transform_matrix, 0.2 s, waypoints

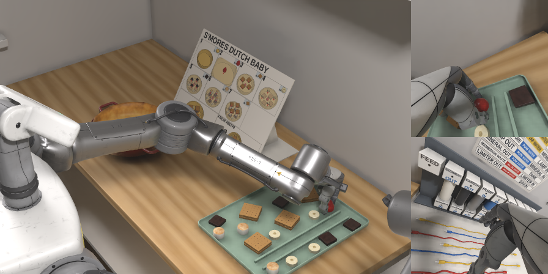R 714 -410 237, 0 0 -100, 97 -26 0, 104, tips 9 -10 133, 25 112 135, 7 113 135, -11 113 131. L 835 63 21, 0 0 -100, -89 -46 0, 16, tips 15 -28 134, 16 -73 136, 7 -47 80, -11 -43 71. Base. Camera -81 -942 1163, 39 72 -57, 87 -48 -1
right matrix: 0.257 0.966 -0.003 0.714 0.966 -0.257 0.003 -0.410 0.002 -0.004 -1.000 0.237; gripper: 0.104; thumb: 0.009 -0.010 0.133; index: 0.025 0.112 0.135; middle: 0.007 0.113 0.135; ring: -0.011 0.113 0.131
left matrix: 0.458 -0.889 0.002 0.835 -0.889 -0.458 0.001 0.063 0.000 -0.002 -1.000 0.021; gripper: 0.016; thumb: 0.015 -0.028 0.134; index: 0.016 -0.073 0.136; middle: 0.007 -0.047 0.080; ring: -0.011 -0.043 0.071
base: 0.000 0.000 0.000

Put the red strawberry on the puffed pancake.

left matrix: 0.458 -0.889 -0.001 0.834 -0.889 -0.458 0.000 0.062 -0.001 0.001 -1.000 0.021; gripper: 0.011; thumb: 0.015 -0.030 0.135; index: 0.016 -0.069 0.135
